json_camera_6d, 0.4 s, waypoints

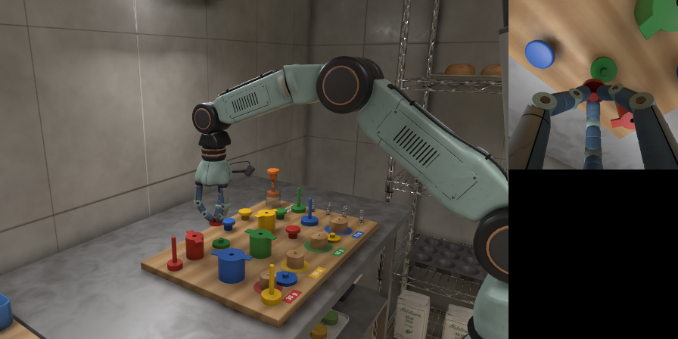R -99 117 1018, 0 96 27, -32 25 -91, 9, tips 0 -12 146, 12 7 146, -10 6 146. Base. Camera 477, 0 -97 -26
{"arm": {"position": [-0.099, 0.117, 1.018], "rotation": [0.946, 0.087, -0.312, -0.324, 0.252, -0.912], "gripper": 0.009, "thumb": [0.000, -0.012, 0.146], "index": [0.012, 0.007, 0.146], "middle": [-0.010, 0.006, 0.146]}, "base": [0.000, 0.000, 0.000]}

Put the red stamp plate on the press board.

{"arm": {"position": [-0.048, 0.122, 0.930], "rotation": [0.946, 0.082, -0.313, -0.324, 0.249, -0.913], "gripper": 0.000, "thumb": [0.000, -0.005, 0.142], "index": [0.002, 0.000, 0.141], "middle": [-0.002, 0.001, 0.141]}, "base": [0.000, 0.000, 0.000]}
